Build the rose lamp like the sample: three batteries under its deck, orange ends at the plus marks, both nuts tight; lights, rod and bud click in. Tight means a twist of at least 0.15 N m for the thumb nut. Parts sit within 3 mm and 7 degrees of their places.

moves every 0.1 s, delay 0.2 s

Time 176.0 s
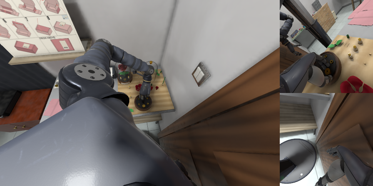C560 R547684218467590473560542568096t515488623i521606624m504606625r487607622l472604602e502612153 L508672340499600500515500599027t515475625i524432626m506434624r490459563l478461558e456578357 E551560

L500500499501446500500
L500500499501448500500r500500501
L499500499501454499500
L499500499501460499500m500501500
L500500499500469499500e492487499
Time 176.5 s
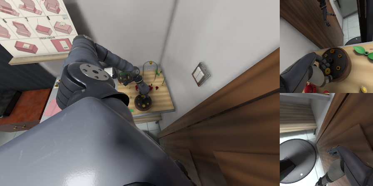C560 R547685218467590473560542568096t515488623i521606624m504606625r487607622l472604602e502612153 L508672341499600500425499566028t515475625i524432626m506431625r490459565l479461559e436571353 E551560

L501499499500481499500
L501499500500488500500
L500501499500491500500
L499501499500491500500
L500500499500491500500
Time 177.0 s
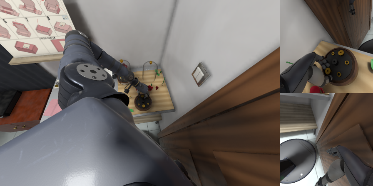C560 R547685218467590473560542568096t515488623i521606624m504606625r487607622l472604602e502612153 L507672340500600500404500528028t515475625i524432626m506432625r490459566l479461559e432565352 E551560

L500499498500491500500
L500500499500490500500
L500500501500490500500
L500500501500491500500
L500500501500491500500
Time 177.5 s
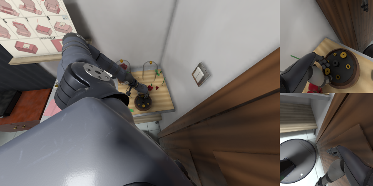C560 R547685218467590473560542568096t515488623i521606624m504606625r487607622l472604602e502612153 L507672340500600499401500511028t515475625i524432626m506432625r490459566l479461559e429567350 E551560

L500500500501489501500e494505495
L501500499501483501500
L501499500500477500500
L500500500500474499500
L501500501501473499500
